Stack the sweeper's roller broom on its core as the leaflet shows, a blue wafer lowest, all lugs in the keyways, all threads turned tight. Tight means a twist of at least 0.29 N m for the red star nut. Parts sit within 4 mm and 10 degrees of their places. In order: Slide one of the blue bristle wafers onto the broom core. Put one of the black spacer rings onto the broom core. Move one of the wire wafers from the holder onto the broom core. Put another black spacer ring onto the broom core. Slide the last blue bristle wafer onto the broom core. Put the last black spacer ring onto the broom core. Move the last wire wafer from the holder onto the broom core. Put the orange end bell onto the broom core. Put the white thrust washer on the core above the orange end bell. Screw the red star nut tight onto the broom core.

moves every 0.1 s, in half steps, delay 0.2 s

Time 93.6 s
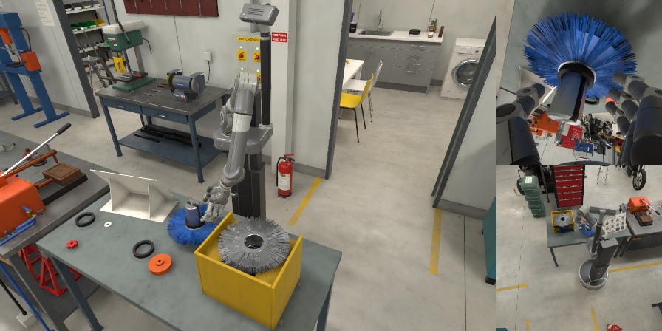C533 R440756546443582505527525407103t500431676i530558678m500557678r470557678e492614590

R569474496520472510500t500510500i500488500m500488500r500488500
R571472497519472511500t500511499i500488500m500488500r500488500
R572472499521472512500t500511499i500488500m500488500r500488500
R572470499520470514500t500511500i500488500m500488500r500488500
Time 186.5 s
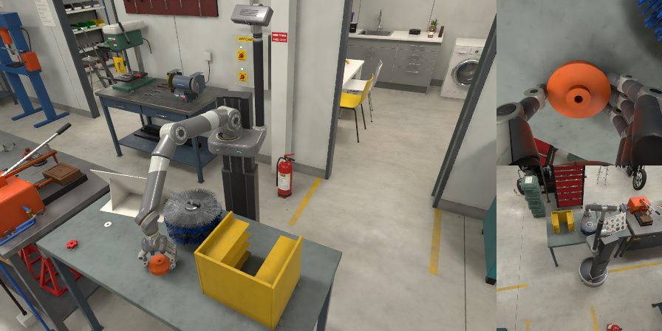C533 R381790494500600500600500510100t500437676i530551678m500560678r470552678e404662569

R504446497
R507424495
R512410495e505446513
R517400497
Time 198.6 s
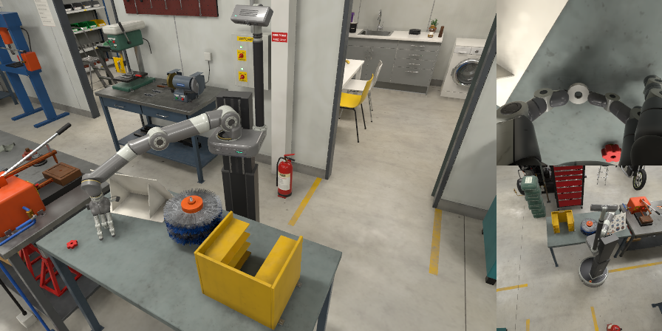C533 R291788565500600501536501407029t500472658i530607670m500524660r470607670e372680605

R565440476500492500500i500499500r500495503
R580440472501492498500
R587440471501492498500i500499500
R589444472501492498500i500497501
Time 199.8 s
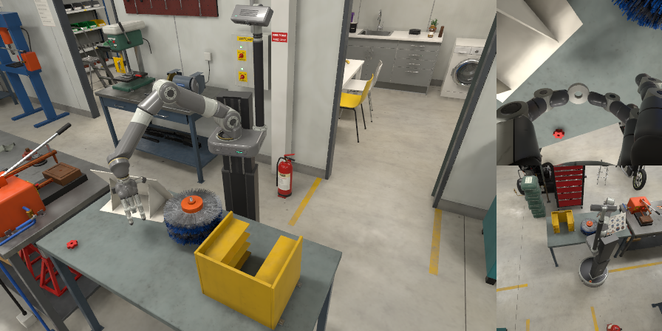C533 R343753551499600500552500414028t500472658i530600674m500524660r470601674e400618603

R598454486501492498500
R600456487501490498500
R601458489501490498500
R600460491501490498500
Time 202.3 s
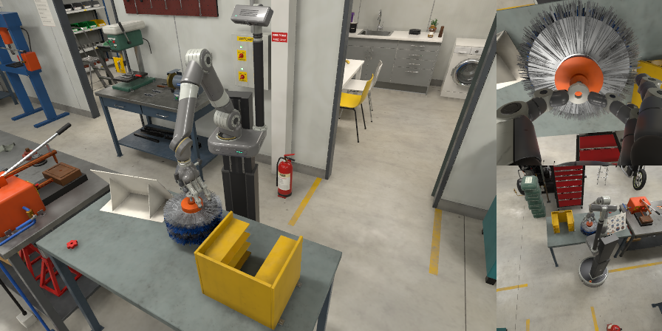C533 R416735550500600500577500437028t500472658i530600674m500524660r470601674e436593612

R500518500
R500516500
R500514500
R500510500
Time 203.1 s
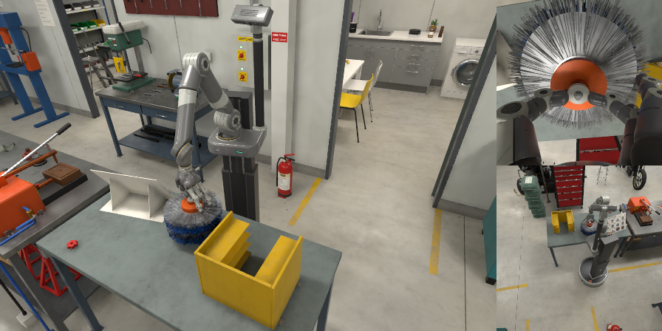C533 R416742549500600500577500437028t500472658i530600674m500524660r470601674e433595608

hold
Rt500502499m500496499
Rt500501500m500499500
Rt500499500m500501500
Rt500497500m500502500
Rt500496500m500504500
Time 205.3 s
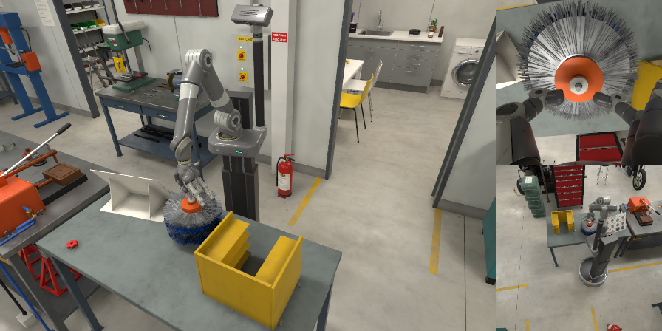C533 R416734549500600499578500437044t500465658i530624658m500532661r470625657e436592613

Rt500498502m500503502
Rt500491510m500515512
Rt500467520m500536519
Rt500451516m500544515
Rt500455508m500537506
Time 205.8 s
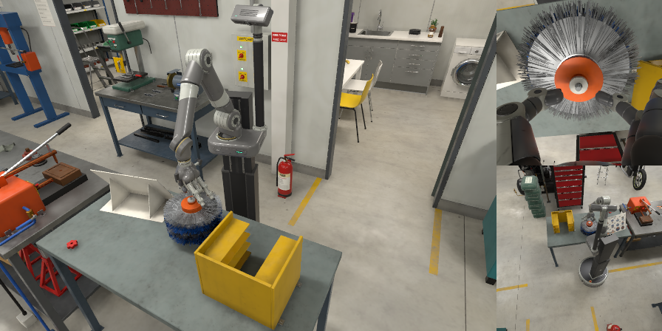C533 R416734549500600500577500437071t500455669i530623658m500549673r470625657e436592613

Rt500471499m500521500
Rt500486497m500512498
Rm500506499
hold
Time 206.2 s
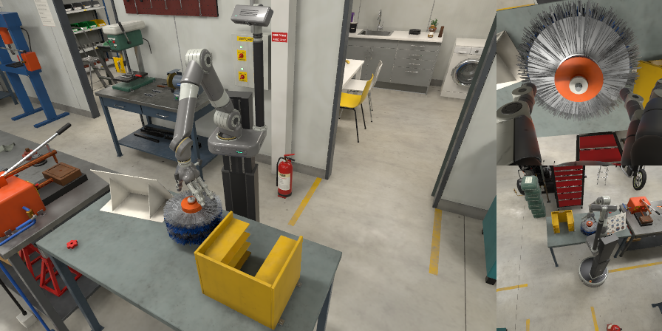C533 R416734550500600500577500437152t500409676i530623658m500587679r470625657e436592613

R495500496t500507500m500491500
R488498488501498498500t500512500m500488500
R473498473500496496500t500512500m500489500
R453498455498494495500t500510499m500490499
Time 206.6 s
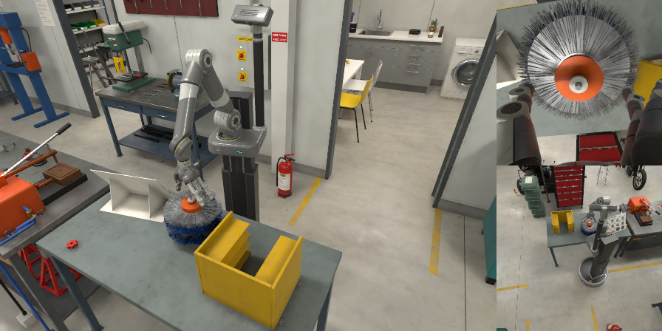C533 R415734548500600500578500437143t500414676i530623658m500581679r470625657e435593613

R435500446497494492500t500508500m500489500
R422502442497492492500t500507500m500489500
R411508445497490492500t500506500m500488500
R405514454496488494500t500507500m500489500
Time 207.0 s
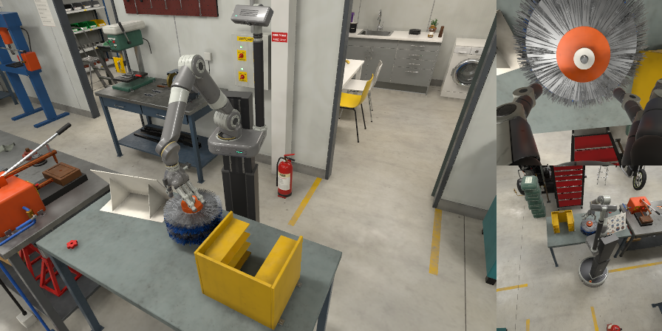C533 R401734537506600499581494442120t500425676i530623658m500569678r470625657e425599606

R399520464495488497500t500507500m500489500
R398524472495490497500t500508500m500488500
R399528480496488500500t500509500m500488500
R399534484496488503500t500509500m500488500
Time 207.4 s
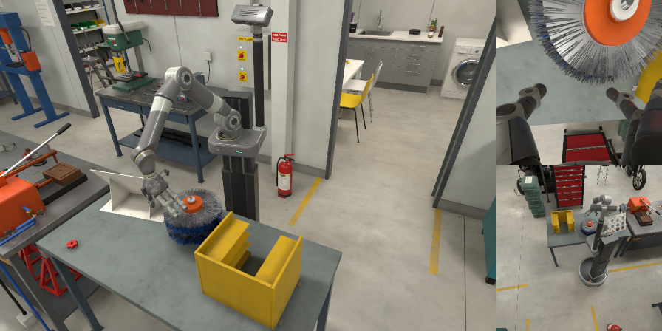C533 R380738528511599497586489449099t500432676i530623658m500555678r470625657e410611600

R401538488496488503500t500509500m500495500
R402542490496486503500t500509500m500495500
R403548493497486505500t500509500m500497500
R406552492498486508500t500509500m500497500
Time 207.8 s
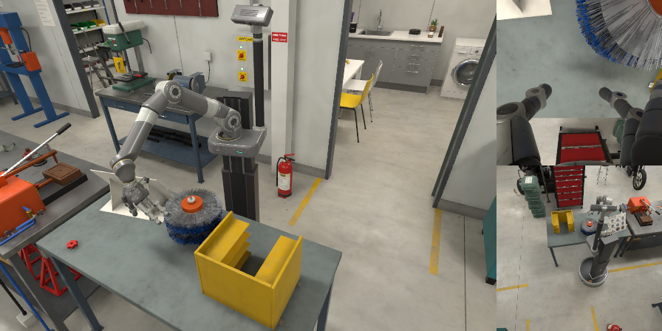C533 R357746525511599497590489459080t500442676i530623658m500545678r470625657e397626597

R411556490498484508500t500510500
R414560489500482509500t500502499i500501499m500494499r500499501
R421562488502482510500t500509498i500498501m500482496r500495504
R435558484502484510500t500501500i500501499m500499500r500499500
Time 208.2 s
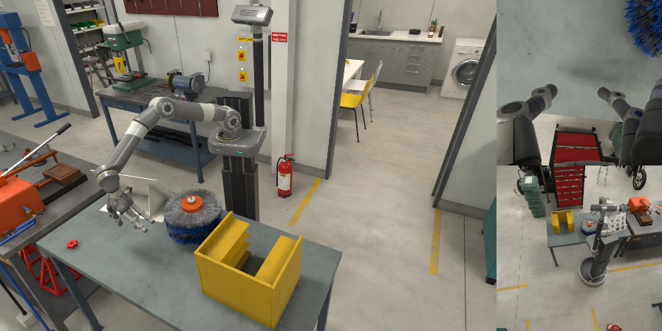C533 R337759523506600498595493471067t500451676i530623658m500542678r470625657e388645592

R450546484502488510500t500504500i500504497m500505501r500501499
R470528488501492507500i500505496m500510502
R486514493500494504500
R495506497500498504500
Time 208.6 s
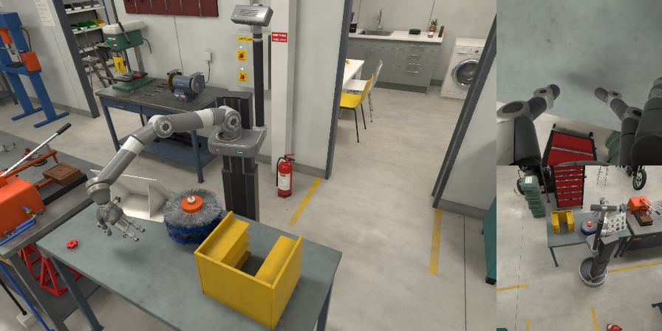C533 R325769520502600500598498480062t500455676i530624658m500540678r470624657e386662587

hold
hold
hold
B503500497
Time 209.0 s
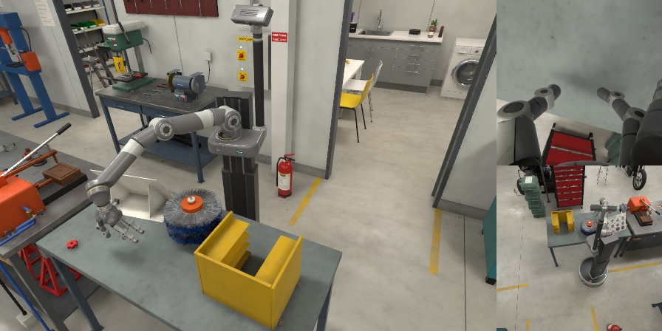C533 R324770519500600500598500481063t500455676i530625657m500542678r470625657e386663586

B513500488
B526499475
R495504496 B538499462
R494504499 B548498454
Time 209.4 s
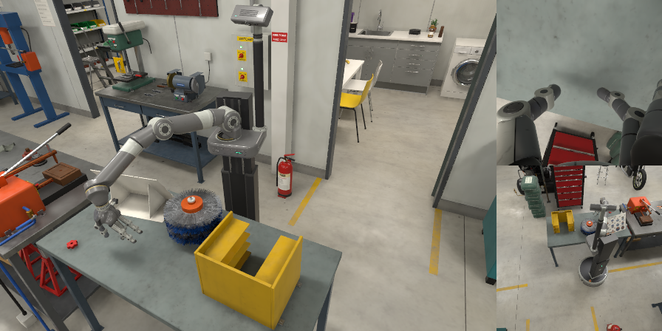C533 R318769519500600500597500478063t500456676i530625657m500542678r470625657e382662584

R497500501 B555497447
B559497444
B560497445
B556497447
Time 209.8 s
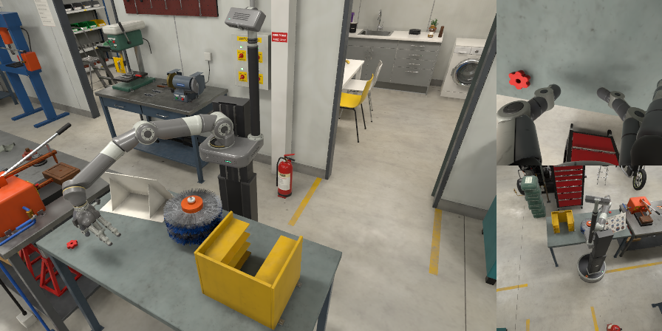C533 R289770522500600500593500463063t500456676i530625657m500542678r470625657e363663575

B550497453
B541498462
B530499474
R504498500 B517499486
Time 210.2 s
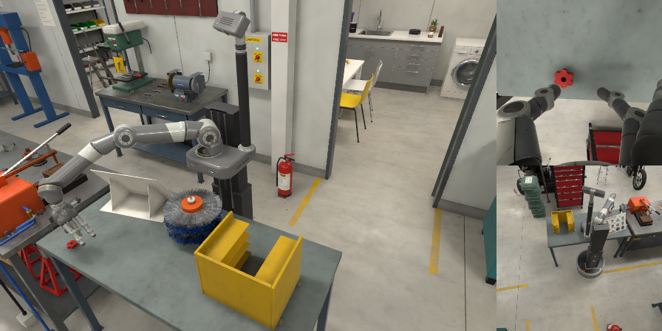C533 R262770528500600500586500449063t500456676i530625657m500542678r470625657e344663570

R505496498
R504496500
hold
hold
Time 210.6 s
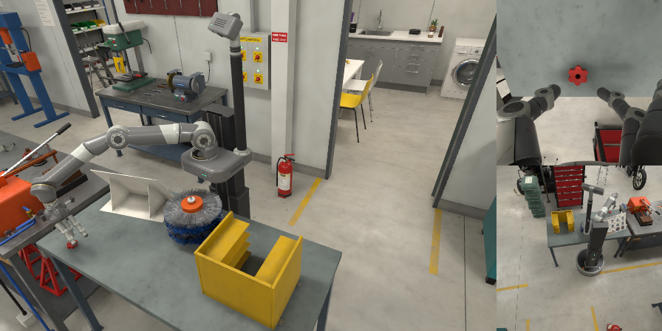C533 R259770529500600500585500447063t500456676i530625657m500542678r470625657e340663569

hold
hold
hold
hold
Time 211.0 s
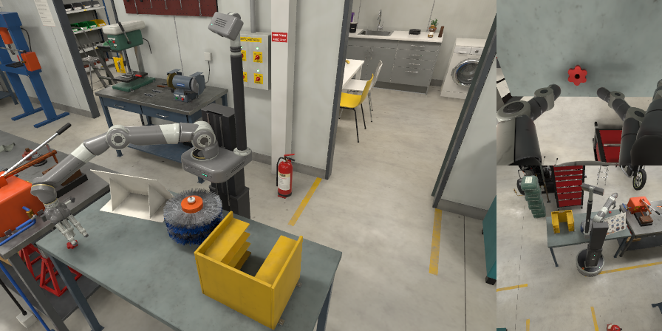C533 R259770528500600500585500447063t500456676i530625657m500542678r470625657e340662569

R500506500 B500500500
R500512500
R498522499
R498532499
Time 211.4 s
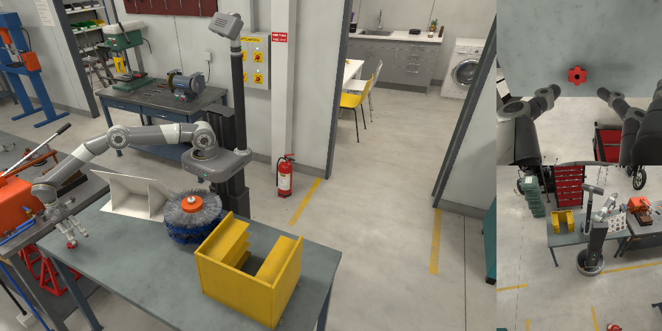C533 R259771528500600500585500447063t500456676i530625657m500542678r470625657e340663569

R500538500
R500534500
R500526500
R498514499
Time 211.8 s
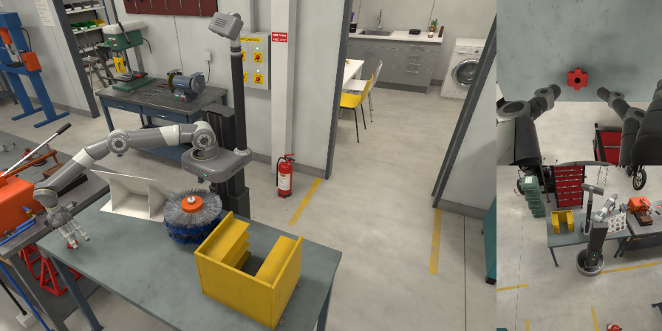C533 R258779528500600500585500447063t500456676i530625657m500542678r470625657e339670568

hold
R502502501
hold
hold
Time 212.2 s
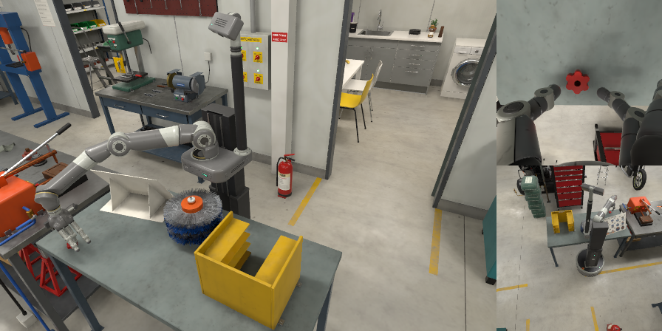C533 R258781528500600500585500447063t500456676i530625657m500542678r470625657e339671568

R498504499
R499514502
R499526502
R499532502
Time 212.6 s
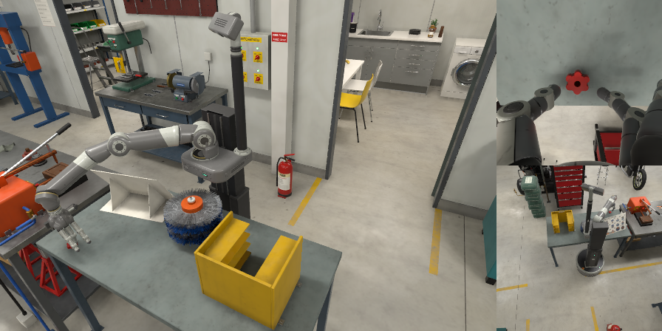C533 R258783529500600500585500447063t500456676i530625657m500542678r470625657e339672568

R499534502
R500530500
R500522500
R500512500
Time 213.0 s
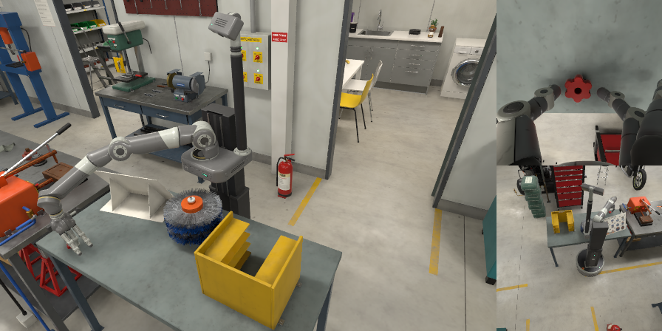C533 R258789529500600500585500447063t500456676i530625657m500542678r470625657e339679567

hold
hold
hold
Rt500508500m500491500
R500500500t500512500m500488500
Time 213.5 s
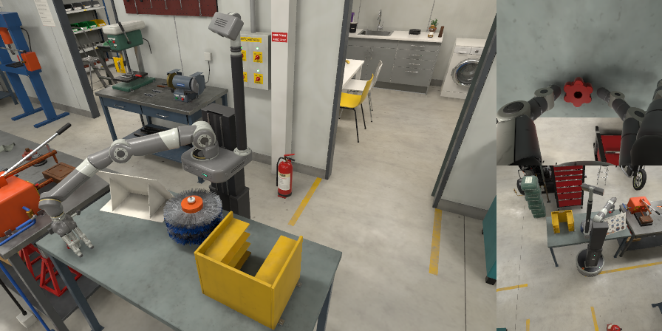C533 R258791529500600500585500447063t500456676i530625657m500542678r470625657e339680567

Rt500512500m500488500
Rt500512500m500495500
Rt500505500m500495500
Rt500504499i500499501m500491498r500499501
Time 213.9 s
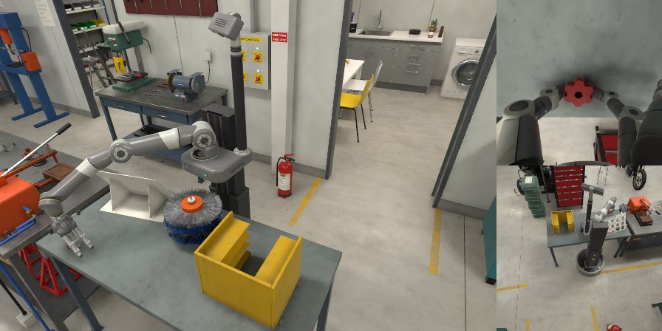C533 R258791529500600500585500447041t500466676i530625657m500531678r470625657e339680567

Rt500512495i500496504m500475491r500494505
Rt500522492i500493506m500462484r500493506
R500496500t500525491i500492507m500461483r500492506
R500490500t500526491i500492506r500492506
R504478500i500492506r500492506
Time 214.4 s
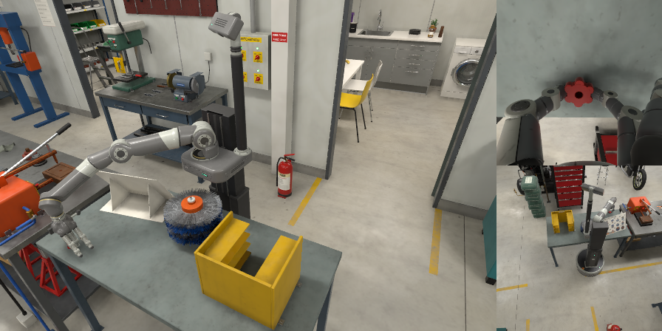C533 R258791529500600500585500447037t500468676i530620661m500529677r470619661e339680567

R512468499500498500500i500492506r500492505
R523460498500494500500i500492505r500492505
R543454499500492500500r500492505
R563454498500486500500i500497502r500492505
